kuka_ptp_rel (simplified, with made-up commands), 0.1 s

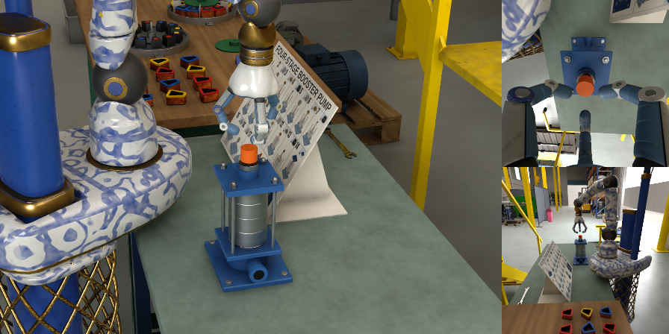R joints 47 -3 -27 123 -4 62 -13, 127 -302 285, -5 2 -100, 50 -86 -4, 42, tips 0 -29 132, 25 15 132, -25 14 132. Torso joints 570. Base. Camera -862 -1269 958, 63 62 -47, 70 -71 2

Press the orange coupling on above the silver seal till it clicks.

PTP_REL {A1 -0.21, A2 -1.04, A3 0.24, A4 -1.95, A5 -0.36, A6 2.92, A7 0.41}
GRIP(42.4)
